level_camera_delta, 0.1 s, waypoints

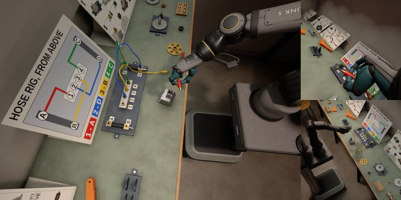R 98 445 243, -17 94 -31, -95 -24 -21, 2, tips 15 28 90, 16 47 92, 5 38 53. Base. Camera 1476, 1 92 38, 100 -1 0

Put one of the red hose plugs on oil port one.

R463499500526502510498t501511495i502488493m500500500 B500500500
